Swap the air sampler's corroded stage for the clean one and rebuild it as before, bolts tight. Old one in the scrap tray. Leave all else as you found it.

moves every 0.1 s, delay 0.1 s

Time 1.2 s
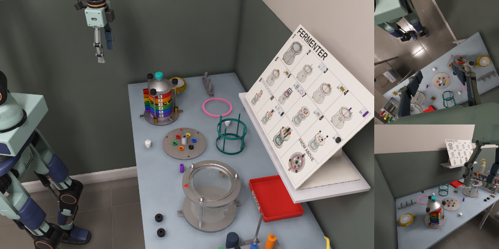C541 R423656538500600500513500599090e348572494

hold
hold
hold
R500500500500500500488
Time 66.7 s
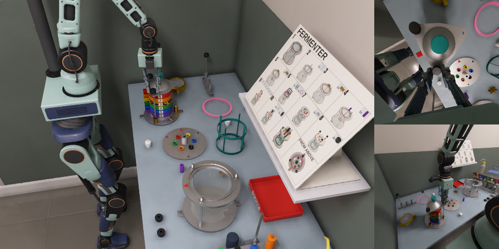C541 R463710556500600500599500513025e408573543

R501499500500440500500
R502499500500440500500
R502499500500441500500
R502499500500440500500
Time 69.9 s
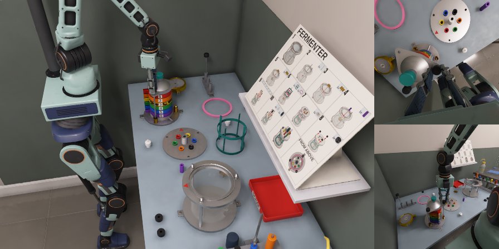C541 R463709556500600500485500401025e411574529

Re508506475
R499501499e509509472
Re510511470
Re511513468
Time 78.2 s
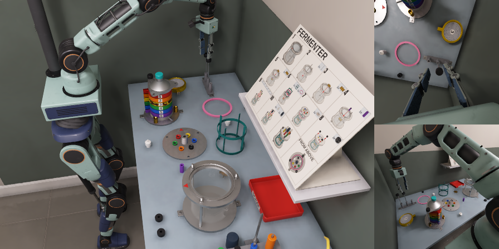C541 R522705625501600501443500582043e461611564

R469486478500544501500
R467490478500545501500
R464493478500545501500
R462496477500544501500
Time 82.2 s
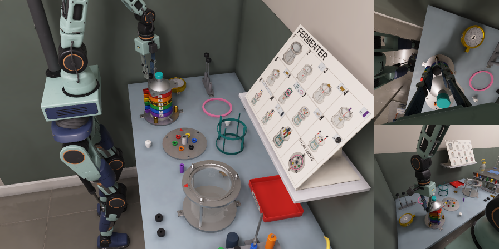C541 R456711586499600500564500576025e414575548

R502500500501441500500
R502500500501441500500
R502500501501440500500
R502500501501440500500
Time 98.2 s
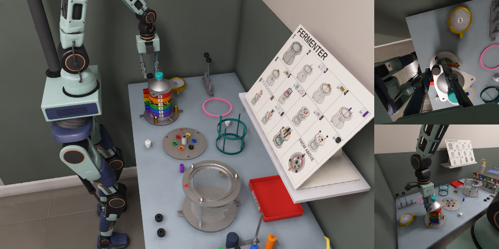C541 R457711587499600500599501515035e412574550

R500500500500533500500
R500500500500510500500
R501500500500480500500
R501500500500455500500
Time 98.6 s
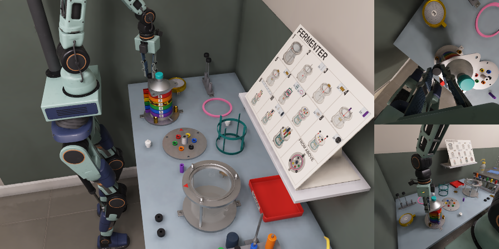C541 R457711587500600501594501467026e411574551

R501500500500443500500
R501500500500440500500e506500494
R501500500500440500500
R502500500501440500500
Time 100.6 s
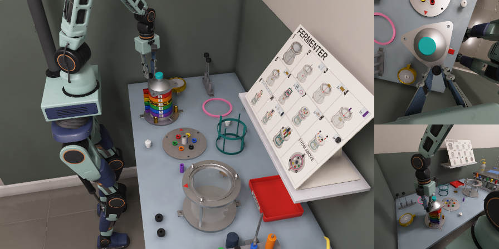C541 R457710586500600500433500425025e421576538

R500501501500441501500
R500501501500445501500
R500501501500465501500
hold
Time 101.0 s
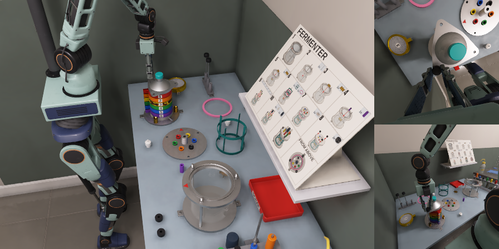C541 R457710586500600500514500401025e426579532

hold
hold
R500501500500501500510
R500501500500506500500
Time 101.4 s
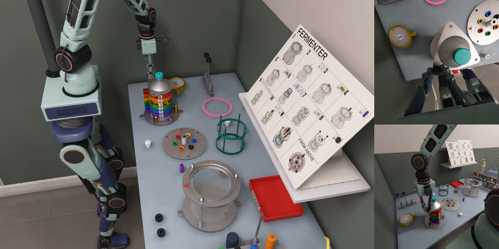C541 R457710586499600500524500403025e427579531

R500501500500525500500
R500500500500545500500
R499499500500555500500
R500500500499559500500
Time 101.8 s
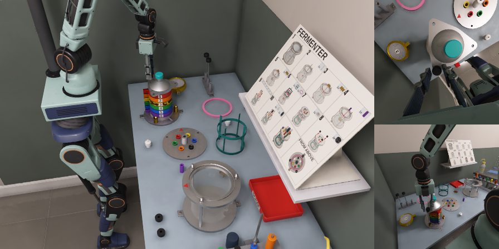C541 R457710586499600500478500402035e425578534

R500500500499560500500
R501500501499559499500
R500499500499560499500
R500499500500559500500
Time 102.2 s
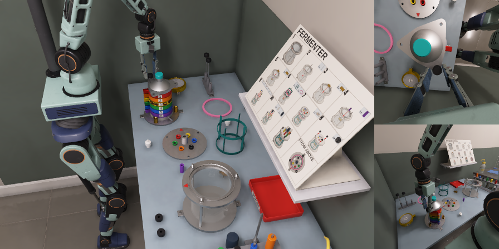C541 R457710587499600500410499456035e420576540

R500500500500559500500
R500500500499559500500
R500500500499559500500
R500500500500559500500
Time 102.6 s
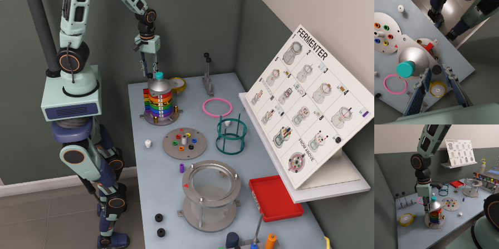C541 R457710587499600500410499543035e417575544

R500500500500559500500
R500500500499560500500
R500500500499559500500
R500500500499559499500
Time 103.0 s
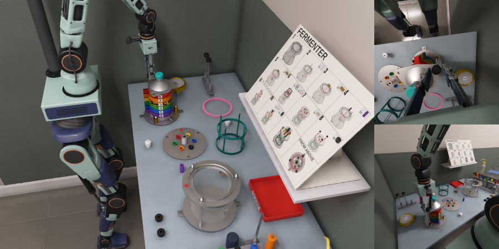C541 R457710586499600500477500597035e415574547

R500500500500559499500
R500500500500559500500
R500500500500559500500
R500500500499554500465
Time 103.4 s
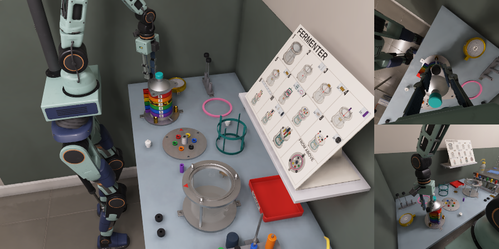C541 R457710586499600500561500580035e413574549

R500500500499534500500
R500500500500510500500
R501500501501479500500
R501500501501455500500
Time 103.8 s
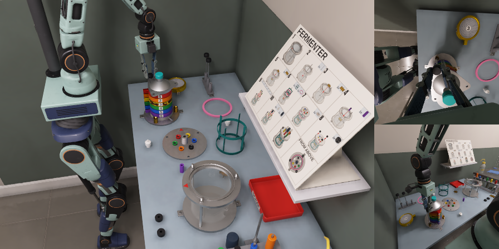C541 R456710586499600500585501553026e412574550

R501499501501443500500e504500493
R501499501501440500500
R501499501501440500500
R501499501501439500500
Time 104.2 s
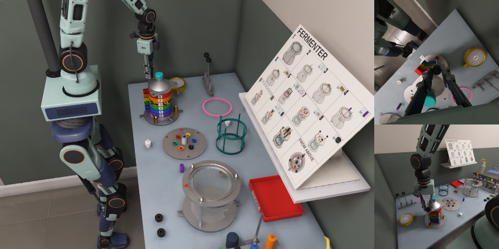C541 R456710586499600499518501598025e414574548

R501499501501440500500
R501499501502440500500
R502499501502440501500
R502498501501440501500
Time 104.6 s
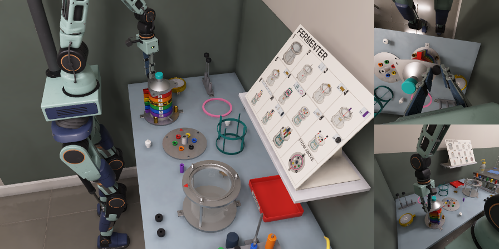C541 R456710586500600499434500575025e415574546

R502498501501441501500
R502498501501440501500e506501490
R502498501501440501500
R502498501501439501500
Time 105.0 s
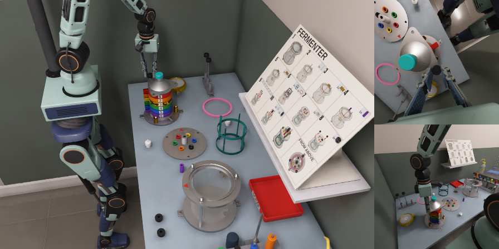C541 R456710586500600499400500496025e417575543

R502498501501440501500
R502498501501441501500
R502498501501441501500e511504485
R502498501501441501500
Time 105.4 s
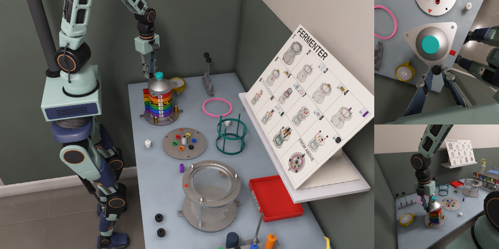C541 R456710586500600500440500420025e419576539

R502498501501439500500
R502498501501440500500
R501498500501442500500
R501499500501446500500
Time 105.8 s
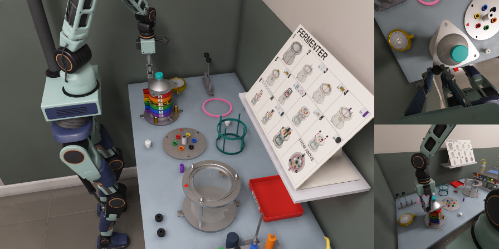C541 R457709586499600500525500403025e425578532

R500500500500466500500
R500500500500488500500
hold
hold
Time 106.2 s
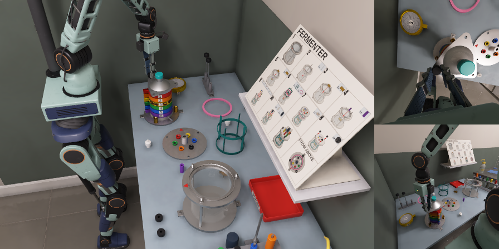C541 R457709587499600500562501422025e430581527

hold
hold
R500489500
R500476500
R500463500e477492489
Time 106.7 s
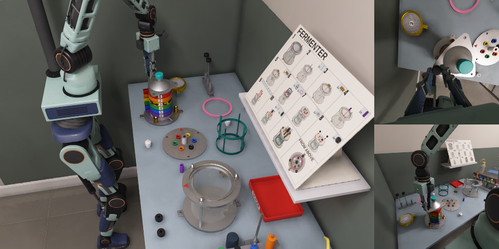C541 R457706587500600500562501422025e428580526

R500455500e482497478
R500451500e486500475
R501449499
R500450500
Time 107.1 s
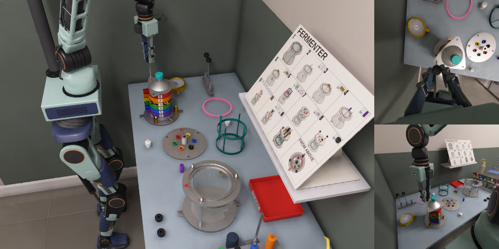C541 R457686587500600500562500422025e419578519

R501452501499501501500
R510459502499505501500e496499499
R519470504500511501500e496495512
R530487508500520501500
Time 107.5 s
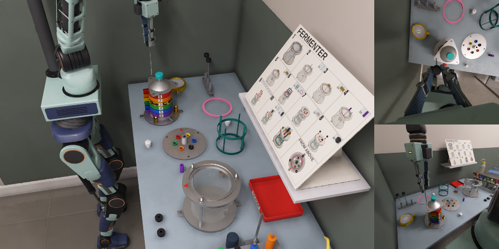C541 R460667587499600500558500418025e415578513

R538501510499528500500
R542508513499535499500e519501530
R540511514500541498500e529508519
R539513514500545498500e533511516
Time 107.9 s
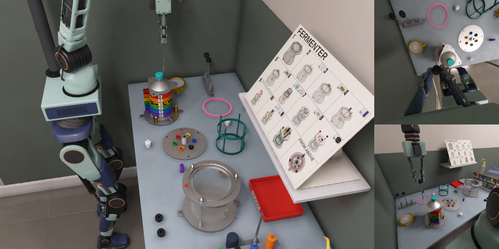C541 R476667592498600499516500401025e419577526

R539513516500546498500
R539513517500546498500
R539513516499546499500
R538514515500545499500
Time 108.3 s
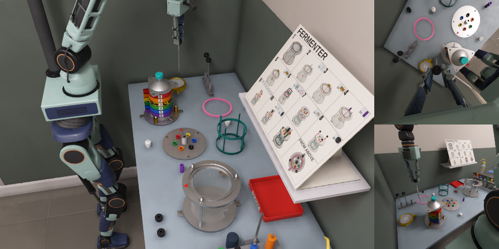C541 R492673598499600500450499414025e434582533

R539515516500546499500
R539516517500546499500
R540519517499546499500
R541521518499546499500
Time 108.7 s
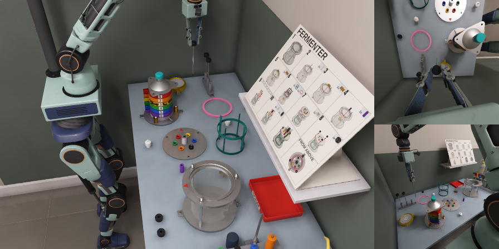C541 R509679605498600500406499465025e447591543

R542524518500545499500
R541524518500543498500
R537522516500539498500
R529518513500531499500
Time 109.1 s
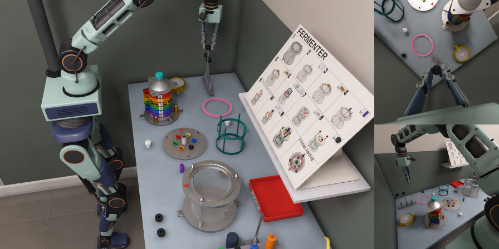C541 R527688613499600500405499530025e459605557

R520513508500521499500
R511507504500511499500
hold
hold
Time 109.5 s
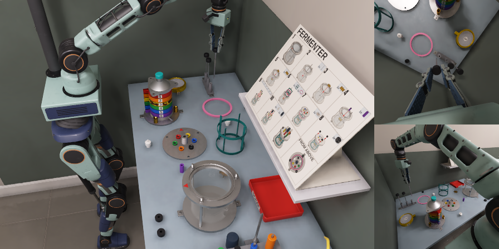C541 R535693616499600500416499555025e464616565

R500500499500500500500
R500500500
R497503501
R493507504
R491511505501501500500
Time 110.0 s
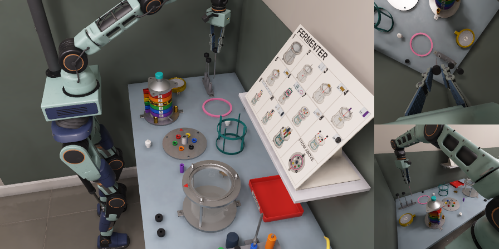C541 R534694616499600500416499555025e464615564

R491514505
R494515503
R498513501
R499511500
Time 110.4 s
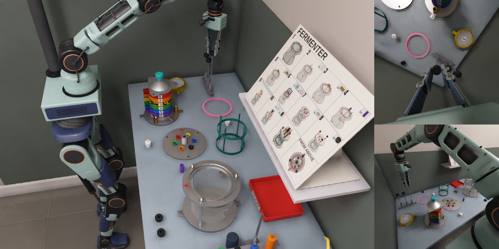C541 R531699618499600501417499556025e463614564

R500509500e504504497
R500507500
hold
hold
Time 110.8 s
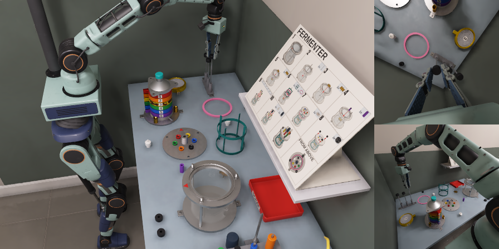C541 R531703618499600501417499556025e464615563

hold
R500509500
R500518500
R500524500
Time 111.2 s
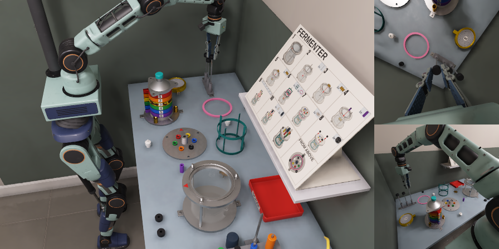C541 R531705618499600501417499556025e465616563

R500522500
R500518500
R500513500
R500506500
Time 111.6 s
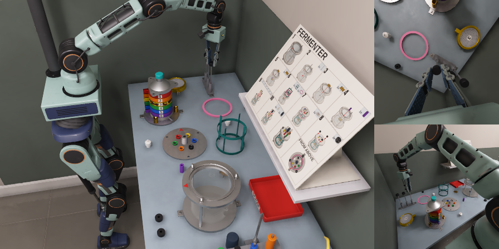C541 R531714618499600501417499556025e466619564

hold
hold
R500500500500500500516
hold
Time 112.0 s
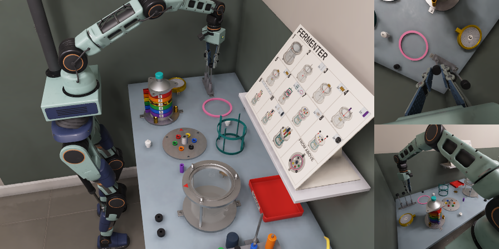C541 R530716618499600501417499556025e467619564

hold
hold
hold
hold
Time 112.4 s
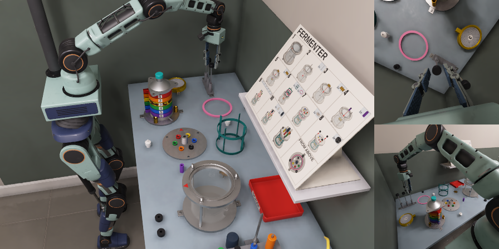C541 R530716618499600501417499556042e467619564

hold
hold
R499490499
R496480497500503500512
R484475486500513500500
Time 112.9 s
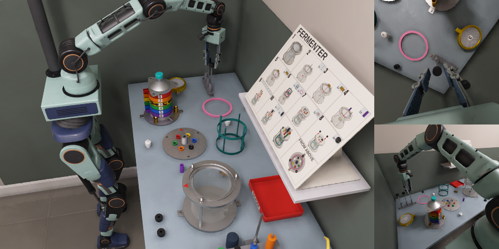C541 R530715618499600501417499556042e466619563

R471477475500522500523
R463477467500528500500
R458479465499529501508
R459484468499522501500
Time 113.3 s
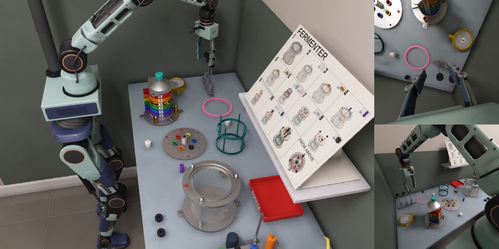C541 R520704609500600501436499577067e456602556

R465490475500513501500
R476495484500506501500
R483497489499502501503
R476496485499503501500
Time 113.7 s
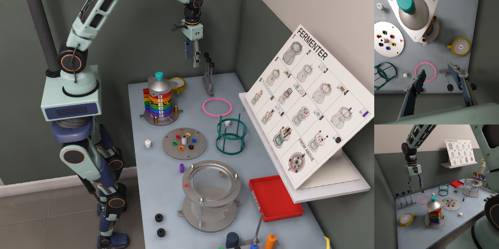C541 R505699598500600501456499590070e443588550

R463494476500505501505
R454491469500508501500
R451490467500511501505
R451491467499512500500
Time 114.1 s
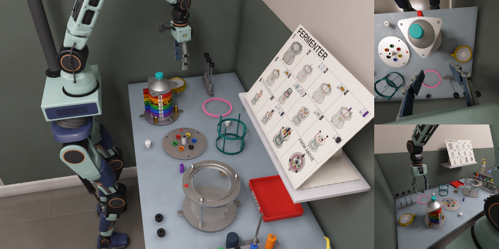C541 R490697588500600501463499593078e429580545

R453491468499512500500
R464493476500509501500
R477496484500506502500
R490498492
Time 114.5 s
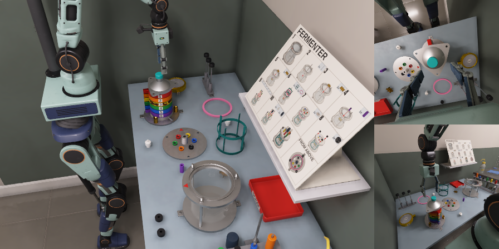C541 R471693575501600501479499598083e406572542

R498499498499500501503
R500500500
hold
hold
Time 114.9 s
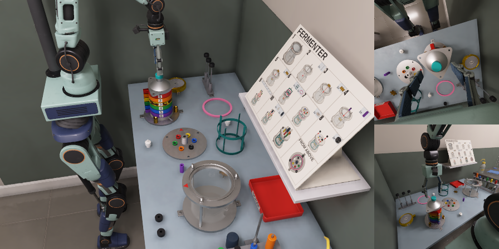C541 R469693573500600500480500598086e404572542

hold
R500506500500500500484
R500513500500500500464
R500519499
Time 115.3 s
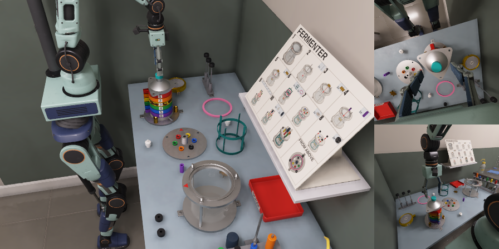C541 R468694573500600500480500598080e404572542

R500520499500500500475
R500518500
R500515500500500500460
R500509500500500500460
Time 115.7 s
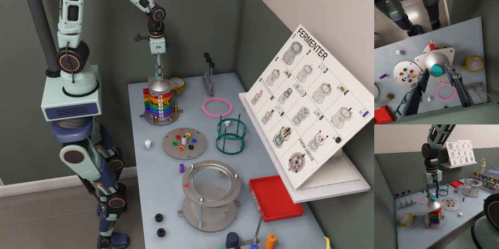C541 R469703573500600500481500598048e411573542

R500503500500500500460
R500500500500500500490
R500500500500500500490
R500500500500500500490
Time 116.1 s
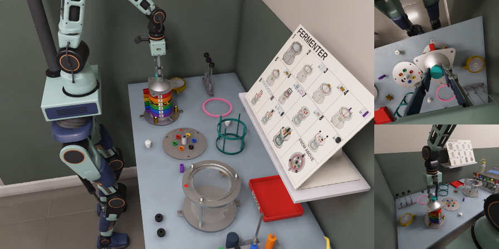C541 R469704573499600500480500598034e413574543

hold
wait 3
R500491500
R500483497500501500500
R499481484500506500500
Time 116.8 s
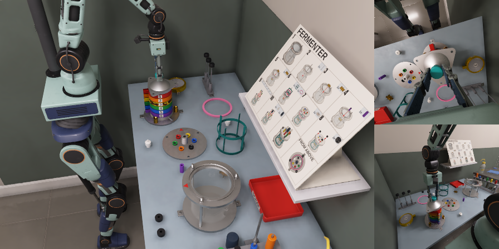C541 R468703573499600500480500598034e411573543

R497484468500511500500
R496487454500515500500
R496491445500519500500
R496501442499520501500
